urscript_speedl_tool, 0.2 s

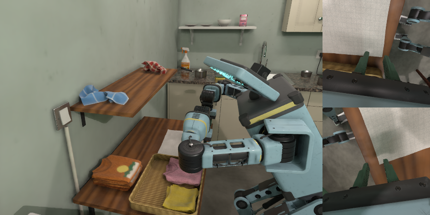R 274 636 1257, 0 100 1, -94 0 34, 36. L 194 635 995, 0 100 0, 94 0 -33, 36. Base. Camera 1491, 0 37 93, 100 1 0

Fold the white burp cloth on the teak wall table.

speedl(in_tool([0.065, 0.005, -0.027, 0.01, 0.00, 0.48]), a=5) # right
rq_move(172) # right
speedl(in_tool([0.007, -0.083, -0.029, 0.02, -0.04, 0.51]), a=5) # left
rq_move(172) # left
set_base([0.000, 0.000, 0.00])
